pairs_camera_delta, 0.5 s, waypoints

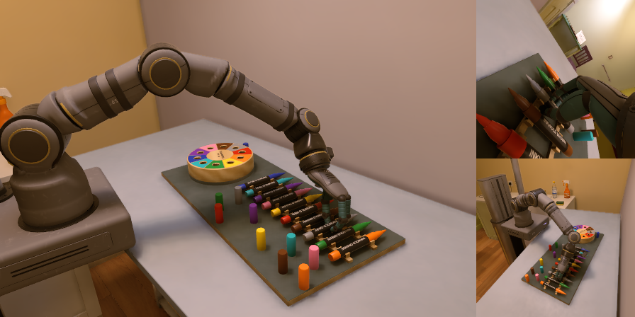R 194 135 765, -3 97 24, 49 22 -84, 11, tips 12 29 104, 18 52 105, 3 53 105. Base. Camera 474, -7 -91 -40

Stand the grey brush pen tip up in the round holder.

position x=-11 y=-42 z=-1 rotation rx=+3.2 ry=+2.0 rz=-5.0 grip=-11 thumb thumb_x=+1 thumb_y=+11 thumb_z=-4 index index_x=+0 index_y=-5 index_z=-2 middle middle_x=+0 middle_y=-5 middle_z=-2 | base forward=+0 left=+0 turn_left=+0.0
